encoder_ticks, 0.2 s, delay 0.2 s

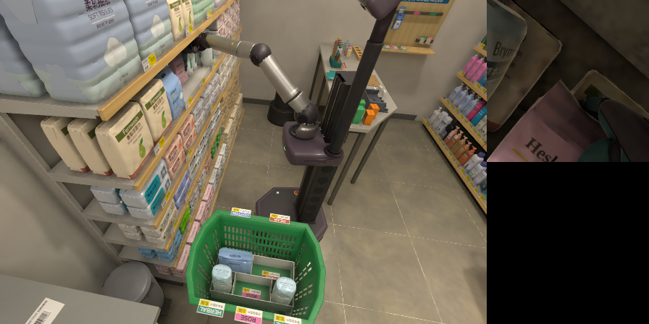R joints 30 50 -15 42 -122 -39 126, 756 -378 1184, 44 -7 -89, 88 -16 45, 96, tips 15 -13 123, 21 116 118, 4 107 125, -13 106 121, -28 106 101. Torso joints 683. Base. Camera 380 965 1702, -1 -72 -69, -100 0 2
2389,2612,1879,2529,657,1610,3487,96,15,-13,123,21,116,118,4,107,125,-13,106,121,-28,106,101,683,0,0,2048

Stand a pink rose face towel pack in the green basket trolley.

2398,2561,1902,2613,662,1626,3444,96,15,-9,124,21,117,118,4,101,125,-13,102,121,-28,102,104,683,0,0,2049
